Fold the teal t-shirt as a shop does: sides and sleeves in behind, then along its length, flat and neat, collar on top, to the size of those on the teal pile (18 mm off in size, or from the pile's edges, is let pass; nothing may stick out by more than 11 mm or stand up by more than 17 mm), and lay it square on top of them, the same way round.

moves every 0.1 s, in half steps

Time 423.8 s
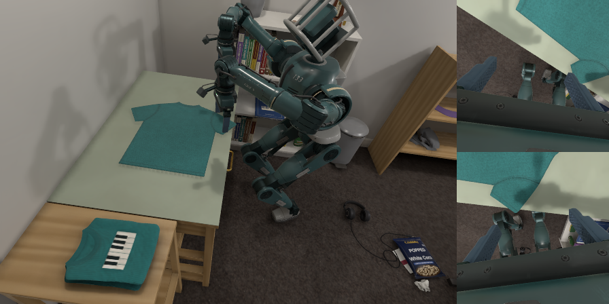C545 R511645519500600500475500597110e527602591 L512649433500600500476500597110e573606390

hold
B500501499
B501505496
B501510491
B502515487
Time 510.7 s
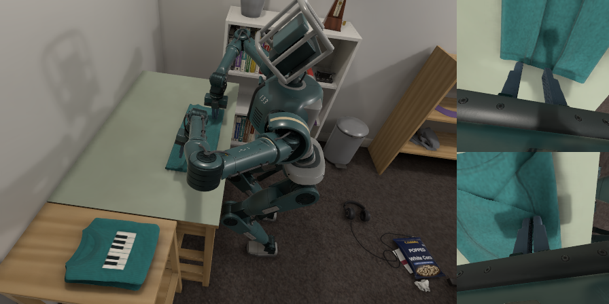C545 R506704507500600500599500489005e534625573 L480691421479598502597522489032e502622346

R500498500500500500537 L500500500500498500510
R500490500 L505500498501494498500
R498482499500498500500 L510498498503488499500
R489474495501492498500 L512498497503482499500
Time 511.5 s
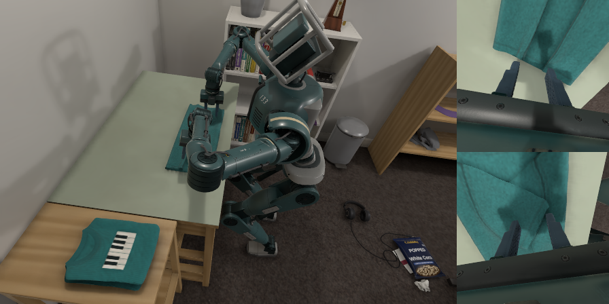C545 R500696504501600499600499501042e530621570 L484690420479598501597521509042e502622346

R462482477498478499500e472488475 L517498496505474498500
R459482474498476499500 L518500499505472498500
R461484470499474497500 L518500499505472498500
R460484465498472499500 L519502497505472498500
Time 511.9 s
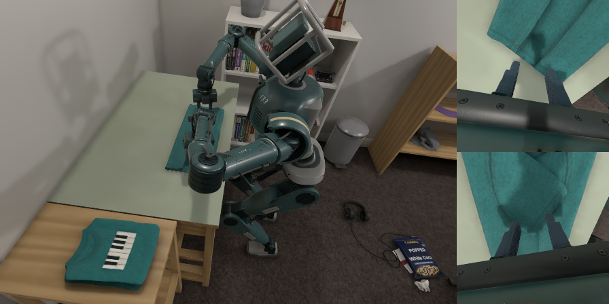C545 R491693498502600498598498519042e524619564 L488690420480598501594518529042e503622345

R461484464498472499500 L519502497505470498500
R460486461496470498500 L518504499505468498500
R462490457496470498500 L517504501505468498500
R462490453498468499500 L517504501505468498500
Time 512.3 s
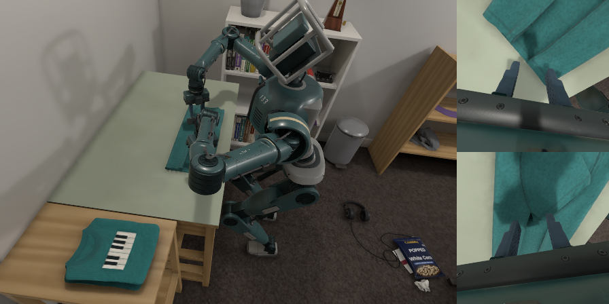C545 R483690490504600497592497540042e516619556 L492691419482598500585516551042e503623345

R463492449499468497500 L516504498505468498500
R466496448496468498500 L516508498505468498500
R467498444496468498500 L515508500505468498500e498498504
R471500442498468499500 L514508502505470498500
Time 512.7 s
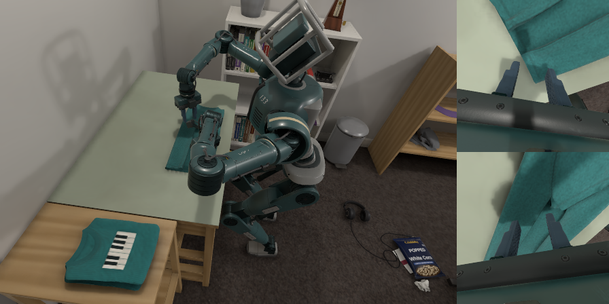C545 R475689479507600496580497560042e508620545 L495692419483599500570512570042e503623345

R472502438498468499500 L513508501507470499500
R475504437496468498500e471508437 L513510501507470499500
R476506435496468498500e474506434 L510512502505470498500
R479510432498468499500 L510512502505470498500
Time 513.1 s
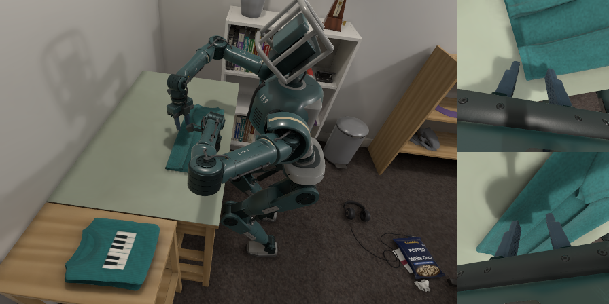C545 R470689465509600497563497578042e502622531 L498694419484599501553508585042e502625345

R483512434498470499500 L508512501505470498500
R486514431496470498500 L508512501505472498500
R486516433496470498500 L507512503505474498500
R488518432498472499500 L507512503505476498500
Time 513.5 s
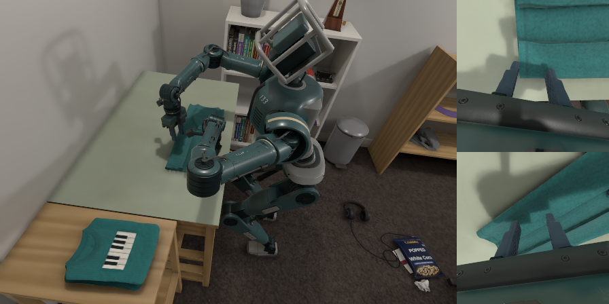C545 R466692451511599497543498590042e498627516 L499697420485599501534504594042e501627346

R492516433498474499500 L507512503504478500500
R495518437498476499500 L506510502503478499500
R493518440498476499500 L504510502503480499500
R495518441498478499500 L504510502503482499500
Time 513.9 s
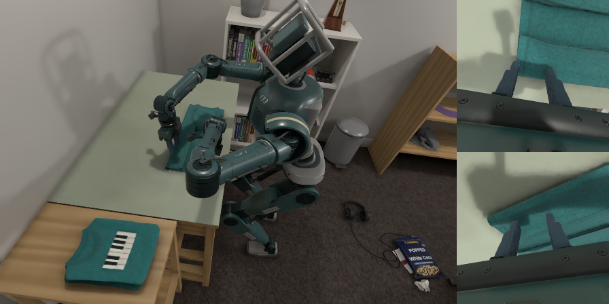C545 R465696437513599498526498597042e497631501 L500699420486599501518501598042e501629346

R498518445497480501500 L504510502503486499500
R500518450497482501500 L501504503503492499500
R499516458498484499500
R500510476 L500500500
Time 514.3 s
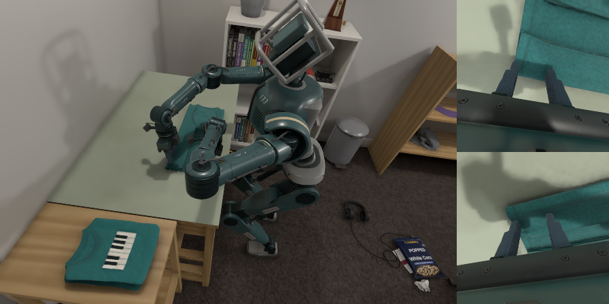C545 R464700426514599499512499599042e499635488 L501700421487599502511500599042e500630346

R500504491
hold
hold
R500504500499500502500 L501504498499500497500
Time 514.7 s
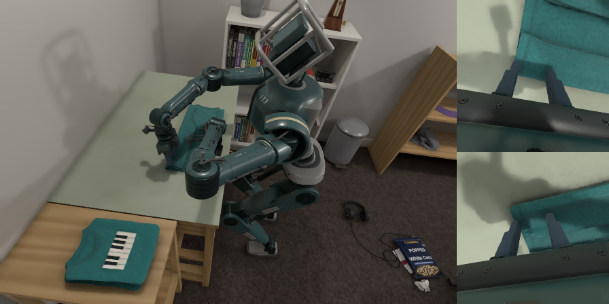C545 R464700425514599499511500599042e500636486 L501700421487599502511500599042e500630346

R499508502500500504500 L501510498500500496500
R497512501501500507500 L501512498498500495500
R498512499501500507500 L501514498499500493500
R500512500499500506500 L503512499499500493500e498502506
